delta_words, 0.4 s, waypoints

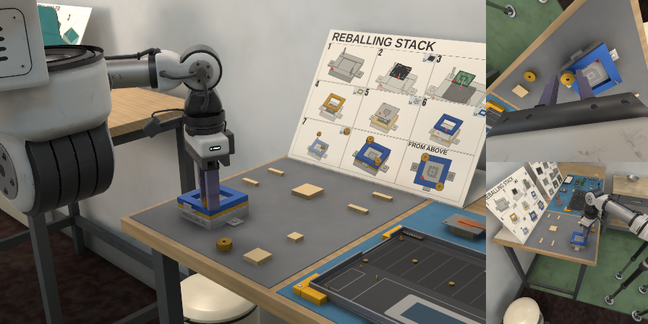R -77 416 968, 0 100 0, -32 0 95, 34. Base. Camera 471, -2 34 94, 100 5 0

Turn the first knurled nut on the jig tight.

R right 0 ccw 31 B500500500
